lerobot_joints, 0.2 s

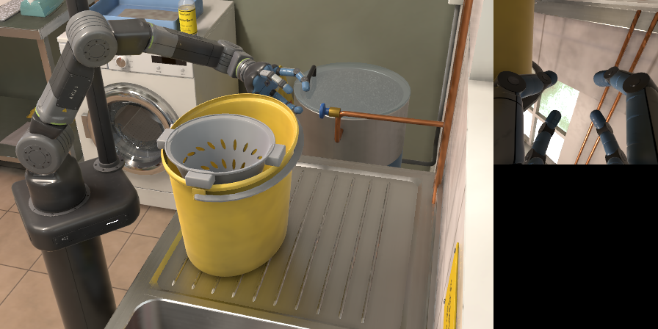R joints -55 25 33 96 76 -78 -124, 337 543 1133, 97 21 -11, -13 86 49, 67, tips 0 -42 147, 41 0 147, 0 41 147, -41 0 147. Camera 1458 -154 1860, -73 37 -57, 47 88 -4
{"j1.pos": -55.3, "j2.pos": 25.1, "j3.pos": 32.7, "j4.pos": 96.4, "j5.pos": 76.2, "j6.pos": -78.3, "j7.pos": -123.8, "grip.pos": 45, "thumb_x.pos": 0.0, "thumb_y.pos": -42.3, "thumb_z.pos": 146.7, "index_x.pos": 41.5, "index_y.pos": 0.0, "index_z.pos": 146.5, "middle_x.pos": 0.0, "middle_y.pos": 41.0, "middle_z.pos": 146.6, "ring_x.pos": -41.4, "ring_y.pos": 0.0, "ring_z.pos": 146.5}

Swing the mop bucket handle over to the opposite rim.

{"j1.pos": -53.7, "j2.pos": 26.2, "j3.pos": 36.0, "j4.pos": 87.8, "j5.pos": 84.8, "j6.pos": -71.1, "j7.pos": -134.3, "grip.pos": 47, "thumb_x.pos": 0.0, "thumb_y.pos": -43.5, "thumb_z.pos": 146.7, "index_x.pos": 43.5, "index_y.pos": 0.0, "index_z.pos": 146.4, "middle_x.pos": 0.0, "middle_y.pos": 42.7, "middle_z.pos": 146.5, "ring_x.pos": -43.5, "ring_y.pos": 0.0, "ring_z.pos": 146.4}
